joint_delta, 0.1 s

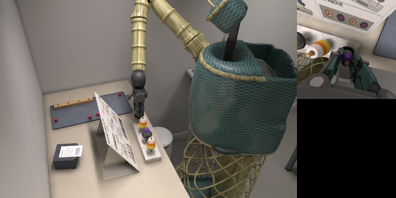R joints 134 30 29 141 -88 -41 74, 467 -155 1014, 0 0 -100, 26 -97 0, 30. Torso joints 766. Base. Camera 453 1080 2058, -3 -79 -61, -100 3 1

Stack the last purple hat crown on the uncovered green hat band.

R495499498500490502508490 B500500500
